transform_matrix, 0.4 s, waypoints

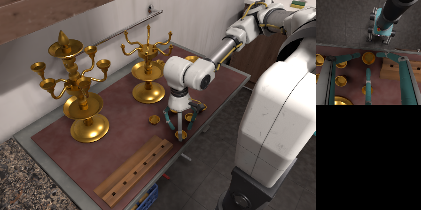R 326 -124 59, -9 -5 -99, 35 93 -8, 59, tips 0 -36 199, 31 18 199, -31 18 199. Base. Camera -21 363 791, 50 -51 -70, -71 -70 1
matrix: -0.933 0.347 -0.091 0.326 0.353 0.935 -0.048 -0.124 0.068 -0.077 -0.995 0.059; gripper: 0.059; thumb: 0.000 -0.036 0.199; index: 0.031 0.018 0.199; middle: -0.031 0.018 0.199
base: 0.000 0.000 0.000

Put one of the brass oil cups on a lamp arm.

matrix: -0.933 0.347 -0.091 0.325 0.352 0.935 -0.048 -0.125 0.069 -0.077 -0.995 0.038; gripper: 0.060; thumb: 0.000 -0.037 0.199; index: 0.032 0.018 0.199
